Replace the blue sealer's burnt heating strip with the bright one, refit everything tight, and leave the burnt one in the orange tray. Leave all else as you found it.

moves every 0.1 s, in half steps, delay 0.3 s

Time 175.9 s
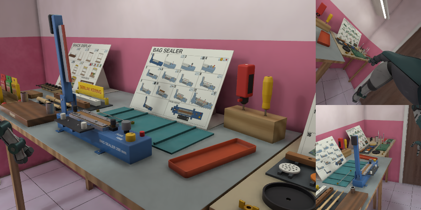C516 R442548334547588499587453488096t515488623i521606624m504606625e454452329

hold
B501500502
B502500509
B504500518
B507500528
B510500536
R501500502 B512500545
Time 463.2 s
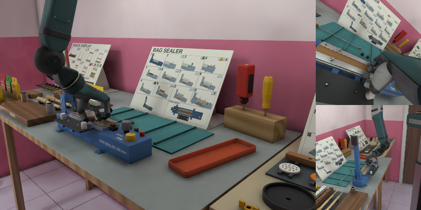C516 R452571445496599512588498548000t520536605i519556607m506545571e445433433

Rt498508497
Rt498508497i503492496
Rt498509497
Rt498509497i501491496
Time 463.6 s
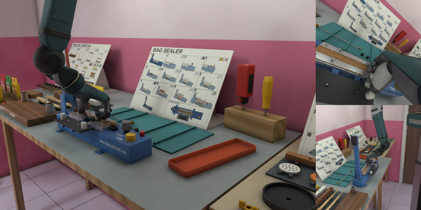C516 R452570445496599512588498548000t518537606i519556608m506545571e445433433

hold
hold
Rt496500500i503499499
Rt494498500i504501499
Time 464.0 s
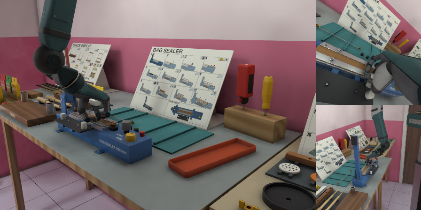C516 R452570445496599512588498548000t515538606i523555609m506545571e445433433

Ri503502499
Rt499497500i499504500
Rt506497500i494505500
Rt510497500i492504500
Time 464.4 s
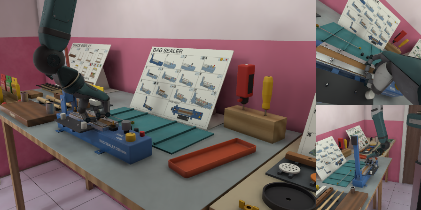C516 R452570445496599512588498548000t512538605i526554608m506545571e445433433

Rt509498500i493502500
Rt505501499i497497499
Rt502506498i500492498
Rt500509497i501490497
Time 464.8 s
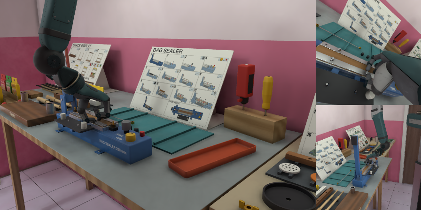C516 R452571445496599512588498548003t516534606i521560608m506545571e445433433

Rt498508498i501492497
hold
Rt498507497
Rt498507497i502492496
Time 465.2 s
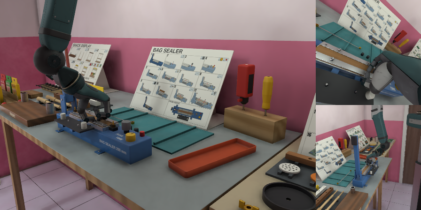C516 R452571445496599512588498548000t519536605i519556608m506545571e445433433

Rt498508496
Ri502492496
Rt499509497i502491496
Rt499509497
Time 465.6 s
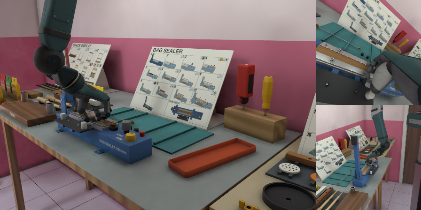C516 R452570445496599512588498548000t517537606i519556608m506545571e445433433

hold
Rt497501500i501498499
Rt495498500i502501499
Rt495497500i503502499
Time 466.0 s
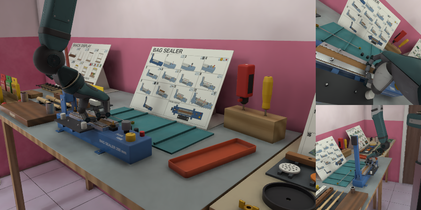C516 R452570445496599512588498548000t513539606i525554609m506545571e445433433

Rt498497500i501504499
Rt504497500i497505500
Rt509497500i492504500
Rt510498500i492503500
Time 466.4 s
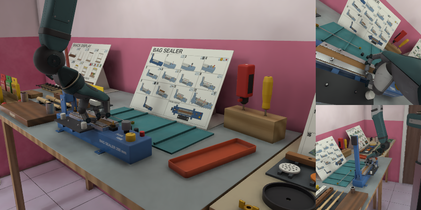C516 R452571445496599512588498548000t509537605i527555608m506545571e445433433

Rt507500500i495499500
Rt503504499i499494499
Rt501508498i501490498
Rt498508497i501491497
